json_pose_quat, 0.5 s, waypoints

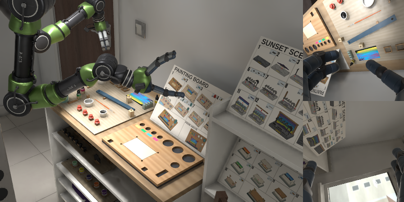R 398 -549 1343, 68 -69 24, -17 17 97, 126, tips 0 -75 146, 12 74 147, -12 74 147. L 622 208 1120, -5 -42 -91, 49 78 -39, 44, tips 0 29 138, 12 -31 140, -12 -31 140. Base. Camera -429 -1413 1952, 55 66 -51, 77 -64 1
{"right": {"position": [0.398, -0.549, 1.343], "rotation": [0.730, 0.570, 0.232, 0.297], "gripper": 0.126, "thumb": [0.000, -0.075, 0.146], "index": [0.012, 0.074, 0.147], "middle": [-0.012, 0.074, 0.147]}, "left": {"position": [0.622, 0.208, 1.120], "rotation": [0.032, 0.250, 0.944, -0.215], "gripper": 0.044, "thumb": [0.000, 0.029, 0.138], "index": [0.012, -0.031, 0.140], "middle": [-0.012, -0.031, 0.140]}, "base": [0.000, 0.000, 0.000]}

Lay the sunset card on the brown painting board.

{"right": {"rotation": [0.730, 0.570, 0.231, 0.298]}, "left": {"position": [0.718, 0.154, 1.095], "rotation": [-0.014, 0.548, 0.832, -0.086], "gripper": 0.056, "thumb": [0.000, 0.036, 0.138], "index": [0.012, -0.036, 0.139], "middle": [-0.012, -0.036, 0.139]}}
